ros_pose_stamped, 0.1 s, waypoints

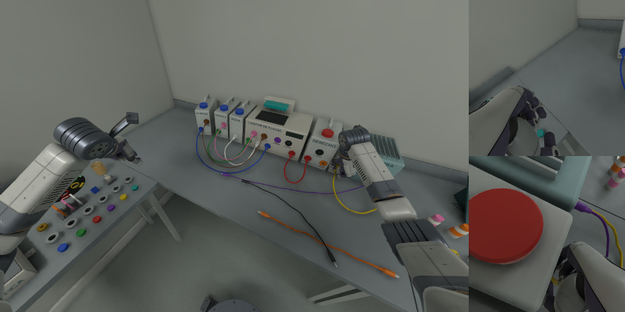R 620 -460 39, 43 24 -87, -48 -76 -44, 0, tips 16 40 105, 18 63 109, 7 45 63, -10 43 56, -22 41 51. L 529 341 196, 20 -21 -96, -74 -67 0, 13, tips 17 -27 106, 17 -67 107, 7 -43 74, -10 -40 66, -21 -39 59. Base. Head 0 43. Camera 131 1 581, 73 0 -68, 0 -100 0
right_pose: {position: {x: 0.6202, y: -0.4605, z: 0.0392}, orientation: {x: -0.923, y: 0.293, z: -0.173, w: 0.183}}
right_gripper: {position: 0.0000}
right_thumb: {thumb_x: 0.0159, thumb_y: 0.0399, thumb_z: 0.1050}
right_index: {index_x: 0.0176, index_y: 0.0629, index_z: 0.1089}
right_middle: {middle_x: 0.0067, middle_y: 0.0448, middle_z: 0.0628}
right_ring: {ring_x: -0.0101, ring_y: 0.0430, ring_z: 0.0558}
right_little: {little_x: -0.0220, little_y: 0.0415, little_z: 0.0507}
left_pose: {position: {x: 0.5287, y: 0.3405, z: 0.1965}, orientation: {x: 0.904, y: -0.401, z: 0.135, w: 0.058}}
left_gripper: {position: 0.0128}
left_thumb: {thumb_x: 0.0175, thumb_y: -0.0271, thumb_z: 0.1060}
left_index: {index_x: 0.0173, index_y: -0.0667, index_z: 0.1073}
left_middle: {middle_x: 0.0065, middle_y: -0.0432, middle_z: 0.0738}
left_ring: {ring_x: -0.0096, ring_y: -0.0402, ring_z: 0.0659}
left_little: {little_x: -0.0213, little_y: -0.0391, little_z: 0.0594}
base: {forward: 0.0000, left: 0.0000, turn_left: 0.000}
head: {pan: 0.000, tilt: 0.750}

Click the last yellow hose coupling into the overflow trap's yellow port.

right_pose: {position: {x: 0.6270, y: -0.4642, z: 0.0418}, orientation: {x: -0.912, y: 0.291, z: -0.182, w: 0.224}}
right_gripper: {position: 0.0004}
right_thumb: {thumb_x: 0.0227, thumb_y: 0.0656, thumb_z: 0.0833}
right_index: {index_x: 0.0258, index_y: 0.0285, index_z: 0.0823}
right_middle: {middle_x: 0.0067, middle_y: 0.0448, middle_z: 0.0627}
right_ring: {ring_x: -0.0104, ring_y: 0.0424, ring_z: 0.0560}
right_little: {little_x: -0.0214, little_y: 0.0410, little_z: 0.0510}
left_pose: {position: {x: 0.5303, y: 0.3397, z: 0.1959}, orientation: {x: 0.906, y: -0.396, z: 0.137, w: 0.063}}
left_gripper: {position: 0.0137}
left_thumb: {thumb_x: 0.0161, thumb_y: -0.0267, thumb_z: 0.1057}
left_index: {index_x: 0.0171, index_y: -0.0665, index_z: 0.1073}
left_middle: {middle_x: 0.0065, middle_y: -0.0438, middle_z: 0.0734}
left_ring: {ring_x: -0.0096, ring_y: -0.0402, ring_z: 0.0660}
left_little: {little_x: -0.0212, little_y: -0.0391, little_z: 0.0588}
base: {forward: -0.0001, left: -0.0002, turn_left: 0.000}
head: {pan: 0.005, tilt: 0.750}
